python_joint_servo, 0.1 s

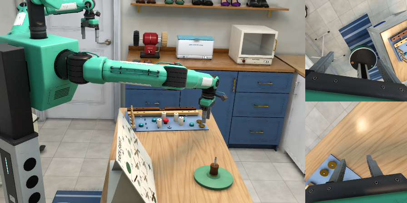R joints 88 64 -106 70 -84 73 -94, 607 -580 116, -1 0 -100, -99 -15 1, 53. L joints 121 44 -103 96 -67 97 -129, 569 252 431, 0 0 -100, 0 -100 0, 110. Torso joints 729. Base. Camera -814 -1265 818, 75 55 -37, 60 -80 4
right.servo_j([1.539, 1.121, -1.856, 1.223, -1.466, 1.282, -1.635])
right.gripper.move(0.053)
left.servo_j([2.111, 0.759, -1.794, 1.671, -1.176, 1.700, -2.249])
left.gripper.move(0.110)
torso.move(0.729)
base.move(0.000, 0.000, 0.000)

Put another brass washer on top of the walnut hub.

right.servo_j([1.531, 0.984, -1.869, 1.104, -1.431, 1.275, -1.613])
left.servo_j([2.115, 0.759, -1.792, 1.669, -1.173, 1.704, -2.250])
torso.move(0.726)
base.move(0.000, 0.000, 0.001)
